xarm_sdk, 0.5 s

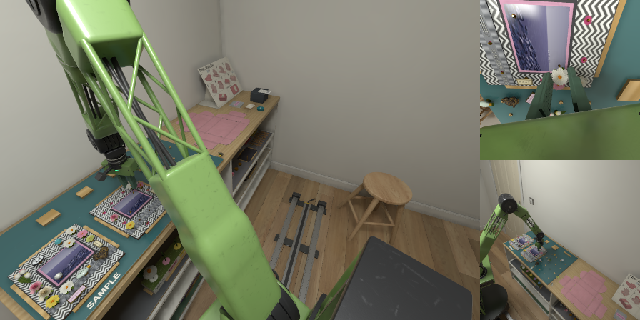R 716 -1 59, 0 0 -100, 83 55 0, 28. Base. Camera -3 131 671, 52 -58 -63, -74 -67 0
arm.set_servo_cartesian([716.2, -1.4, 59.0, 179.7, 0.1, 123.7])
arm.set_gripper_position(225)
base.move(0.0, 0.0, 0.0)

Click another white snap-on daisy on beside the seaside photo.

arm.set_servo_cartesian([714.9, -1.3, 55.0, 180.3, -0.1, 122.3])
arm.set_gripper_position(221)
base.move(-0.1, 0.1, 0.0)
